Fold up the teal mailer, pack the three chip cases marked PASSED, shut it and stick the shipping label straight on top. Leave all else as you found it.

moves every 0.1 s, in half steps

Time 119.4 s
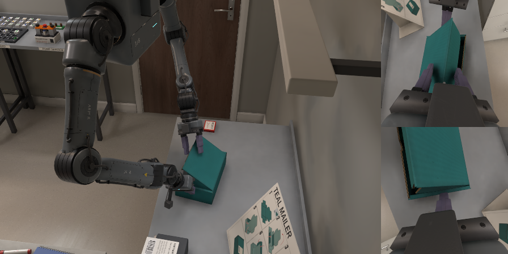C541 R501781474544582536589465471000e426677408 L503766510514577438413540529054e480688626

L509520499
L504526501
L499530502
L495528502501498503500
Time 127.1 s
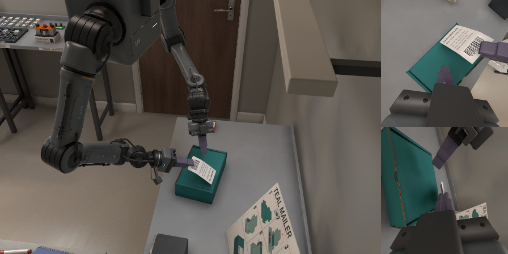C541 R502761494593533516535407489000e407690434 L513765511514588455404500471000e478693618

R517524559 L501500496
R502528529 L509502482
R490532509 L517506466
R485536501 L527510444500498500500
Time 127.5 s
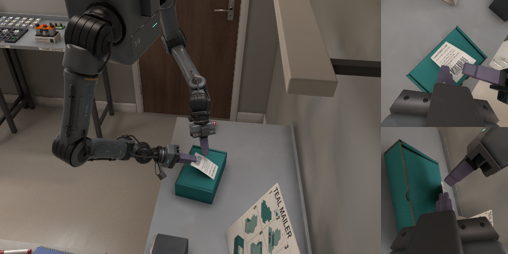C541 R504768502593533517535407489000e410694443 L515766508514588455404500470000e480694614

R482536502 L535512427
R483534505 L534510436500498500500
R486530503 L522506457
R490524505 L509504482
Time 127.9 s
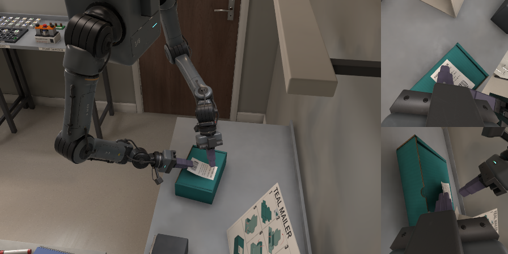C541 R500775503593533517535407489000e410696448 L521768495514588455405500469000e484698601

R495516502
R497508501
L500498500
hold
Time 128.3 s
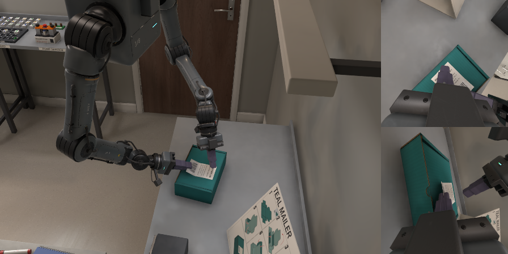C541 R499777503593533517536407489000e410696450 L521768494514588455405500469000e484698600

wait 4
L499502502
hold
hold
hold
